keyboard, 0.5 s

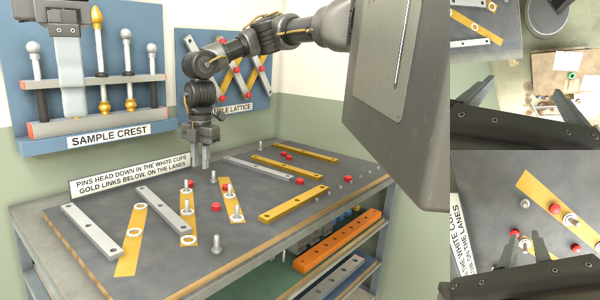R -69 337 938, 0 100 0, 84 0 -54, 26. L -169 56 374, 0 100 0, 41 0 -91, 110. Camera 433, 0 30 95, 100 -1 0

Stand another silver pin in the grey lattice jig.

R> d31 f5 w31 q4
